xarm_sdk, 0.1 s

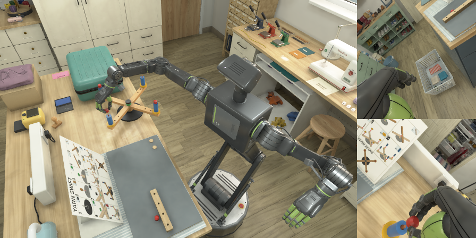R 474 -549 201, -1 0 -100, 100 -6 -1, 15, tips 14 32 124, 24 62 125, 6 62 125, -10 43 56, -22 42 51. L 200 474 206, 0 1 -100, -98 17 0, 96, tips 15 12 123, 21 -106 124, 4 -106 125, -13 -107 122, -28 -104 102. Base. Camera 814 460 1150, -46 -52 -72, -75 66 0
right.set_servo_cartesian([474.4, -548.8, 200.8, -179.2, -0.1, 86.3])
right.set_gripper_position(131)
right.move_thumb(14.3, 32.2, 123.7)
right.move_index(23.6, 62.2, 125.4)
right.move_middle(6.4, 61.7, 124.8)
right.move_ring(-10.3, 42.8, 56.1)
right.move_little(-22.1, 42.1, 50.7)
left.set_servo_cartesian([200.3, 473.6, 206.0, 179.8, 0.4, -100.0])
left.set_gripper_position(850)
left.move_thumb(15.1, 12.0, 123.1)
left.move_index(21.1, -105.7, 124.2)
left.move_middle(4.0, -106.2, 125.3)
left.move_ring(-12.5, -106.9, 121.5)
left.move_little(-28.1, -104.4, 102.2)
base.move(0.0, 0.0, 0.0)

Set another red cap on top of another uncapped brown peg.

right.set_servo_cartesian([474.3, -548.9, 197.5, -179.4, -0.2, 86.3])
right.set_gripper_position(4)
right.move_thumb(15.4, 41.3, 121.4)
right.move_index(22.6, 57.7, 123.8)
right.move_middle(6.2, 57.9, 123.2)
right.move_ring(-10.6, 42.2, 55.9)
right.move_little(-21.7, 42.1, 50.6)
left.set_servo_cartesian([200.1, 473.5, 206.0, 179.9, 0.3, -100.0])
base.move(0.0, -0.1, 0.0)
